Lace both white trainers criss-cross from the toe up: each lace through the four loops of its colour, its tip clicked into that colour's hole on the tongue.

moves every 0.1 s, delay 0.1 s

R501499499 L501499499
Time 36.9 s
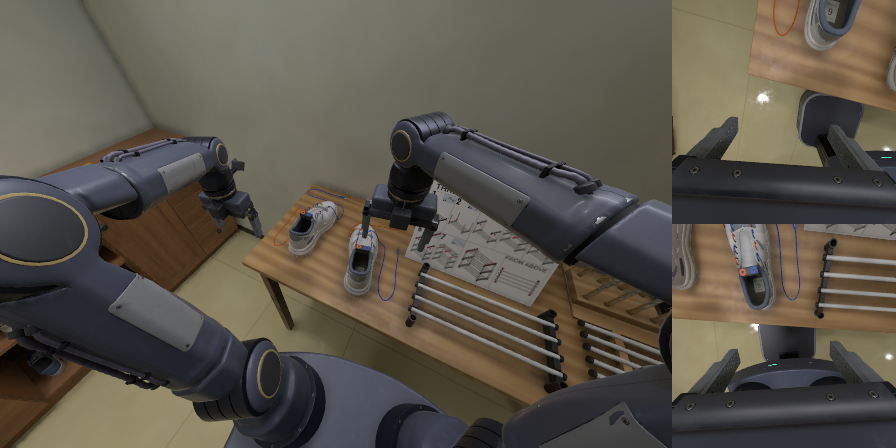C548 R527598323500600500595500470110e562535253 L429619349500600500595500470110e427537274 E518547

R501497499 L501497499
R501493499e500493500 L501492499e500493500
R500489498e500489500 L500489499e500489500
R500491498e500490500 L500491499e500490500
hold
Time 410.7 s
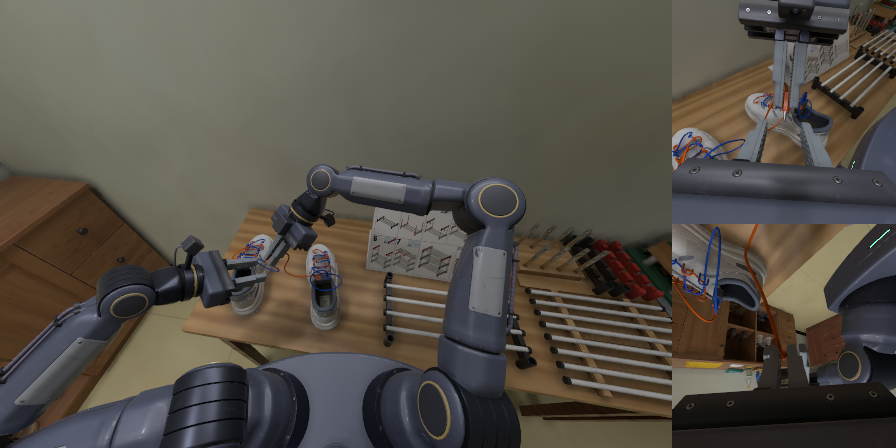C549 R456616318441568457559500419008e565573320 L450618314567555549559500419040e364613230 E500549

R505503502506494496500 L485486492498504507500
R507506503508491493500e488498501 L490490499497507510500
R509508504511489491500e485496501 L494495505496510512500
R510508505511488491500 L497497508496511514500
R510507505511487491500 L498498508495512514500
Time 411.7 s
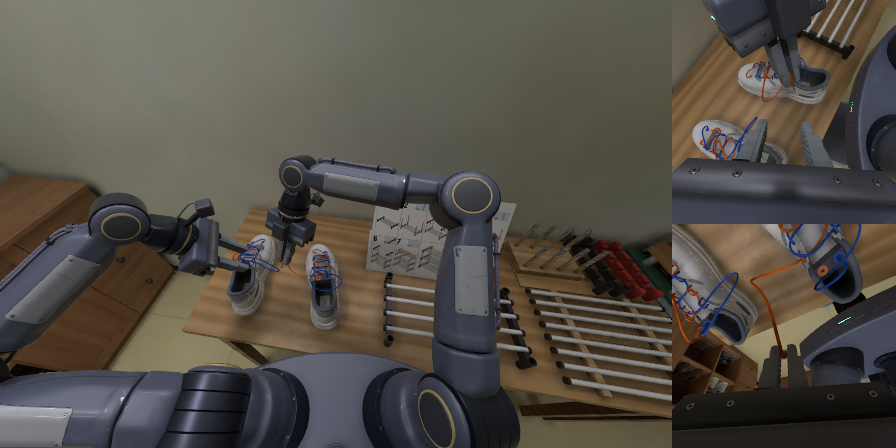C549 R463624323478592467586502448008e552569319 L443613318552584518526505403040e365593250 E500549

R512510507514488496500 L499498507495511509500
R512510506514488497500 L500498504497508506500
R511510506515488498500e503496497 L500498501498504503500
R511510506515487497500 L500499500
R511510507514488497500
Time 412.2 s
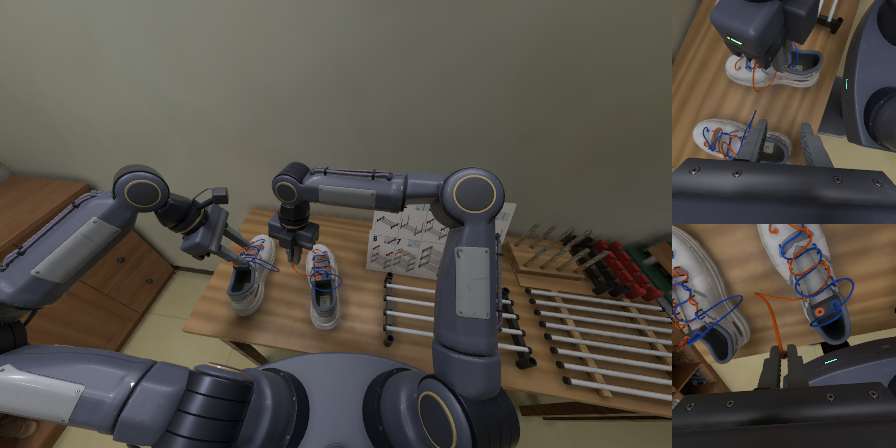C549 R469629326489599487595506470008e551565317 L442613321544590504511500401040e368586262 E500549

R511510507514488496500
R512510507514488496500
R512509507514488495500
R512510506513488495500
R513511505513487496500
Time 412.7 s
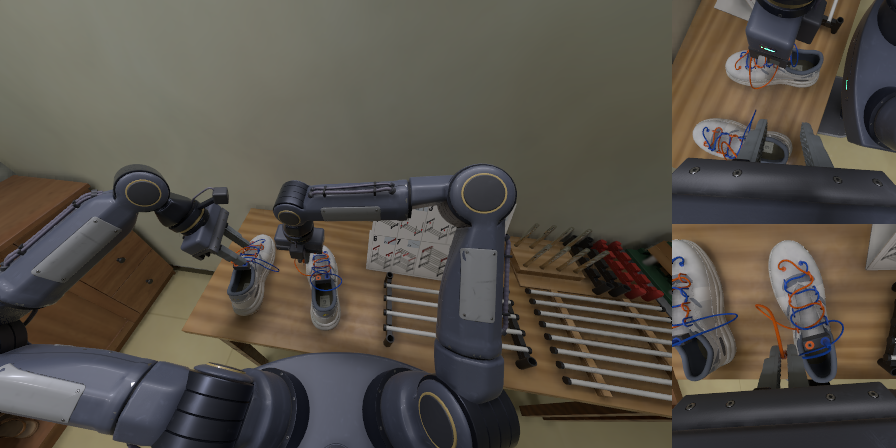C549 R474635331498599510600503493008e552562314 L442613321544590505511500401040e368585262 E500549

R514512503512486498500
R516513501511486499500e515498496
R515512496509488500500
R512509491507491501500
R508504487504494501500
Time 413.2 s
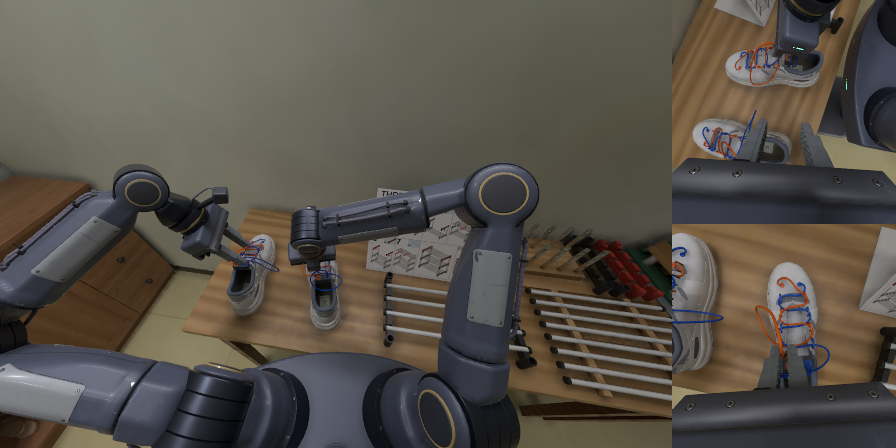C549 R481641331496596528599500516008e557559311 L442612321544590505511500401040e368585262 E500549

R506501484502497500500
R504499486
R503498489
R502499493
R501499497
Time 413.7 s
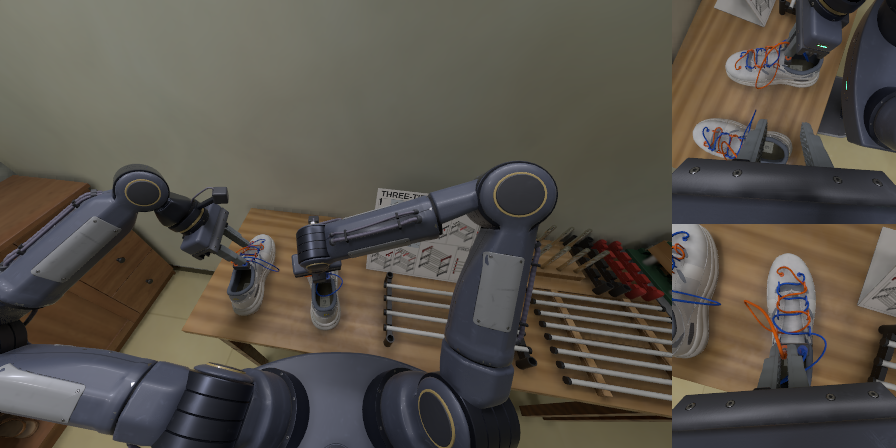C549 R483641325494595531598499520008e559557308 L442612321544590505511500401040e368585262 E500549

hold
hold
hold
hold
hold
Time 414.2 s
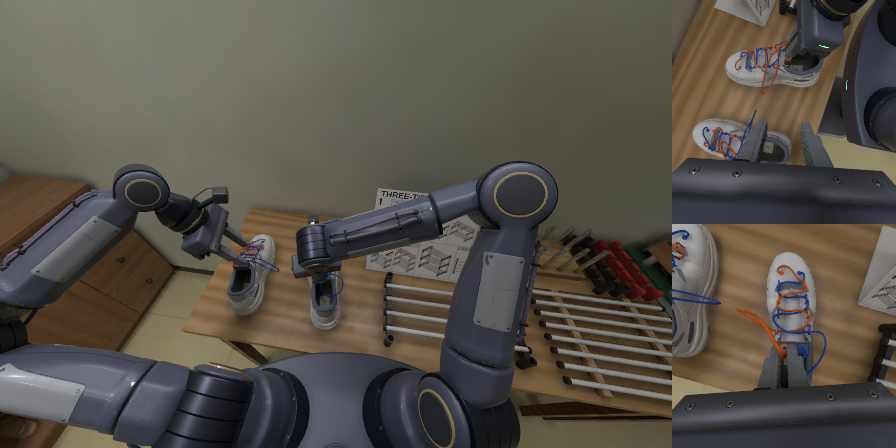C549 R483641325494595531598499520008e559556308 L442612321544590505511500401040e368585262 E500549

hold
hold
hold
R502502498500501500500
R502504497
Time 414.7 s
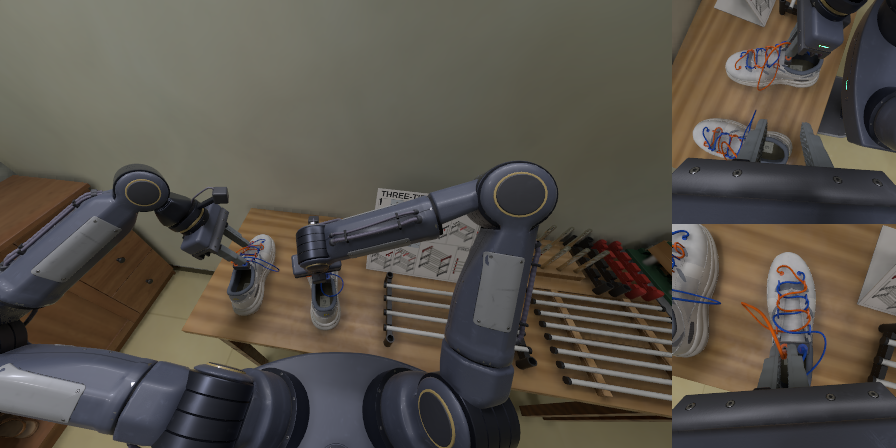C549 R483641325494595531598499520008e559556308 L442612321544590505511500401040e368585262 E500549

R501505497
R501505499
R501504500
R501503500
R501501500
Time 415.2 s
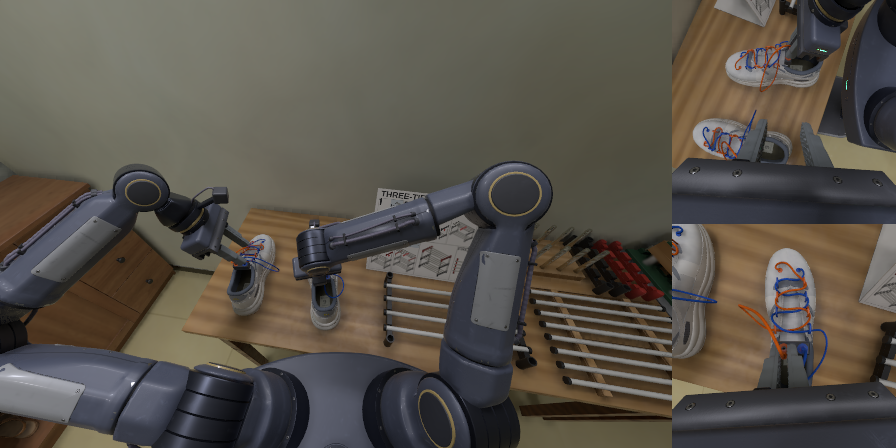C549 R483644325495595531598499519008e558557309 L442612321544590505511500401040e368585262 E500549

R500500501
R500500502
hold
R501500500
R501501499
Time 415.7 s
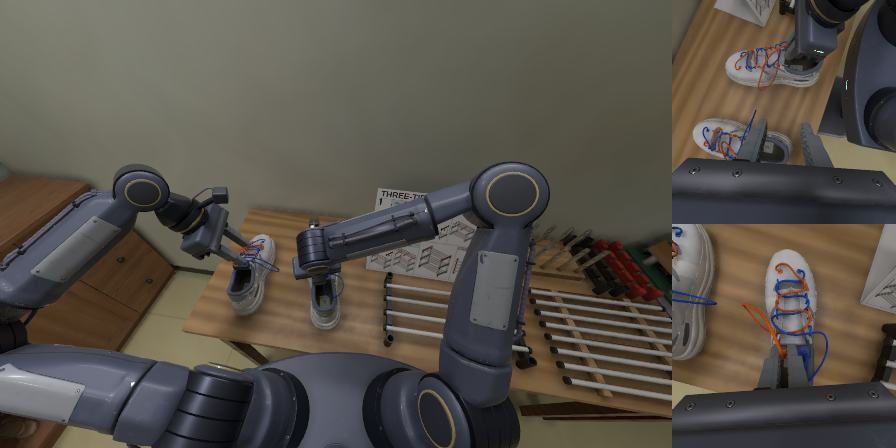C549 R483645326495595531598499519008e558557310 L442612321544590505511500401040e368585262 E500549

R501503498
R501505498
R502504499499500500500
Re502504504
hold
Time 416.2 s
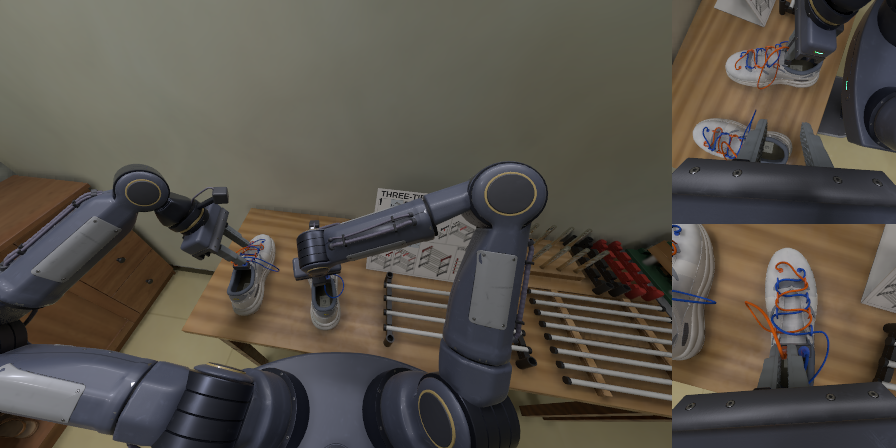C549 R483646325494595530598500519008e558558310 L442612321544590505511500401040e368585262 E500549

R502502498500500500500
hold
hold
hold
hold
